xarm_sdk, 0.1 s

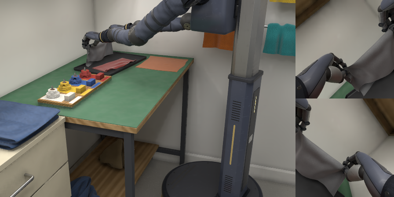R 817 -161 122, 60 6 -80, 77 20 60, 0, tips 16 52 119, 22 61 126, 3 55 124, -12 51 122, -27 53 109. L 794 49 120, 60 6 -80, -80 4 -59, 0, tips 19 -48 121, 21 -60 126, 4 -43 123, -13 -47 121, -27 -49 110. Base. Camera -579 1457 596, 52 -76 -38, -83 -56 0
right.set_servo_cartesian([817.4, -161.2, 121.5, 143.0, 4.3, 101.6])
right.set_gripper_position(0)
right.move_thumb(16.4, 52.1, 118.8)
right.move_index(22.3, 61.2, 126.2)
right.move_middle(3.1, 54.8, 124.2)
right.move_ring(-12.4, 51.2, 121.8)
right.move_little(-27.4, 53.3, 109.5)
left.set_servo_cartesian([793.9, 48.9, 120.1, -143.4, 3.9, -89.6])
left.set_gripper_position(0)
left.move_thumb(18.8, -47.7, 121.1)
left.move_index(20.8, -60.2, 126.2)
left.move_middle(3.8, -43.3, 123.5)
left.move_ring(-12.5, -47.4, 121.1)
left.move_little(-27.4, -49.4, 109.7)
base.move(0.0, 0.0, 0.0)

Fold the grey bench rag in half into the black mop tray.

right.set_servo_cartesian([812.4, -161.7, 108.2, 143.5, 4.3, 101.7])
right.move_thumb(20.5, 77.1, 102.2)
right.move_index(19.4, 34.4, 114.2)
right.move_middle(4.7, 45.3, 119.2)
right.move_ring(-12.4, 51.1, 121.8)
right.move_little(-27.2, 53.8, 109.5)
left.set_servo_cartesian([789.9, 48.6, 106.6, -143.5, 3.9, -89.6])
left.move_thumb(21.1, -78.6, 100.8)
left.move_index(19.2, -33.6, 114.1)
left.move_middle(4.9, -35.5, 118.6)
left.move_ring(-12.5, -48.0, 121.1)
left.move_little(-27.2, -49.8, 109.7)
